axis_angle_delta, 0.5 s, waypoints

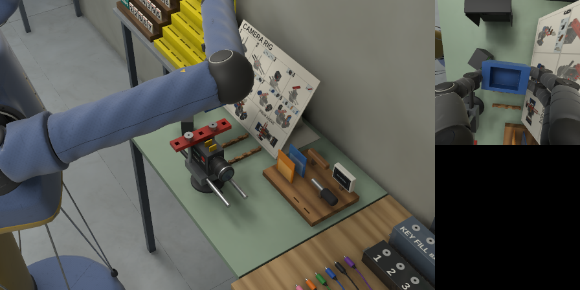R 675 234 152, -11 11 -99, 92 38 -6, 84, tips 0 -58 176, 15 49 178, -15 48 178. Base. Camera 406 -1204 1342, 14 70 -70, 98 -20 -1

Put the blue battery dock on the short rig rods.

position: -6.2 -5.0 5.4; rotation: -0.07 0.09 0.99 0.5; gripper: 6.9; thumb: 0.0 3.1 -0.4; index: 0.0 -2.5 -0.4; middle: 0.0 -2.5 -0.4
base: 0.0 0.0 0.0
